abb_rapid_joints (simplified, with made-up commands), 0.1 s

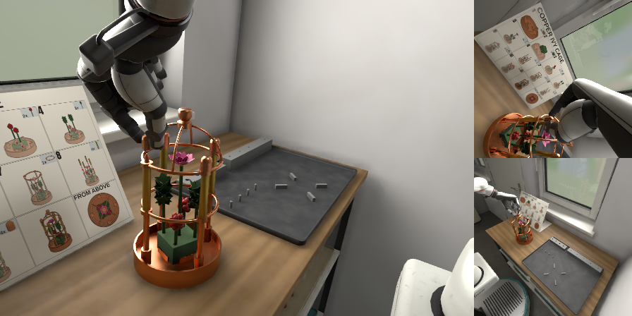R joints -33 1 111 -70 67 31, 567 138 251, 2 -49 -87, 100 1 2, 2, tips 21 51 176, 22 85 178, 9 64 89, -14 60 80, -31 60 72. Torso joints 466. Base. Camera 228 486 412, 44 -82 -36, -86 -50 11
MoveAbsJ [-33.3,1.2,111.3,-70.0,66.7,30.6], v10, fine, tool0;
g_MoveTo 1.6;
Set_thumb [21.4,51.4,176.3];
Set_index [22.2,84.8,177.8];
Set_middle [9.0,63.9,88.9];
Set_ring [-14.1,60.4,79.5];
Set_little [-31.2,59.8,72.0];
Set_torso [466.1];
Set_base [0.0,0.0,0.0];

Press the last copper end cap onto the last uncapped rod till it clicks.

MoveAbsJ [-33.4,1.6,111.4,-70.2,66.5,31.2], v20, fine, tool0;
g_MoveTo 0.0;
Set_thumb [23.4,69.4,170.3];
Set_index [25.1,66.8,170.8];
Set_middle [8.9,63.9,88.7];
Set_ring [-14.3,60.8,79.4];
Set_little [-30.4,59.4,72.3];
Set_base [0.1,-0.2,0.0];
